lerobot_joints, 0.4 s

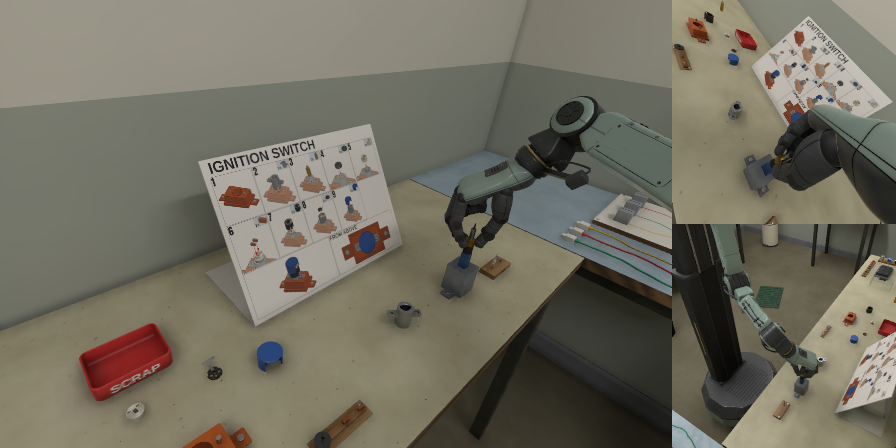R joints 28 15 81 30 -80 -64, 585 -152 127, -4 -3 -100, 83 56 -5, 10, tips 20 42 148, 30 72 149, 8 70 150, -14 51 68. Torso joints 834. Base. Camera 320 458 508, 63 -58 -52, -65 -76 7
{"j1.pos": 28.4, "j2.pos": 14.7, "j3.pos": 81.4, "j4.pos": 30.0, "j5.pos": -80.2, "j6.pos": -63.5, "grip.pos": 8, "thumb_x.pos": 19.6, "thumb_y.pos": 41.9, "thumb_z.pos": 148.2, "index_x.pos": 30.1, "index_y.pos": 71.6, "index_z.pos": 149.1, "middle_x.pos": 8.0, "middle_y.pos": 69.9, "middle_z.pos": 149.6, "ring_x.pos": -13.5, "ring_y.pos": 50.8, "ring_z.pos": 67.6, "t1.pos": 834.4, "forward.pos": 0.0, "left.pos": 0.0, "turn_left.pos": 0.0}

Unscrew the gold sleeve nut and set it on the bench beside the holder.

{"j1.pos": 28.1, "j2.pos": 26.9, "j3.pos": 62.7, "j4.pos": 33.3, "j5.pos": -95.7, "j6.pos": -99.1, "grip.pos": 0, "thumb_x.pos": 19.8, "thumb_y.pos": 50.8, "thumb_z.pos": 145.3, "index_x.pos": 29.4, "index_y.pos": 67.6, "index_z.pos": 147.7, "middle_x.pos": 7.9, "middle_y.pos": 65.3, "middle_z.pos": 147.7, "ring_x.pos": -13.5, "ring_y.pos": 50.9, "ring_z.pos": 67.5, "t1.pos": 834.4, "forward.pos": 0.0, "left.pos": 0.0, "turn_left.pos": 0.0}
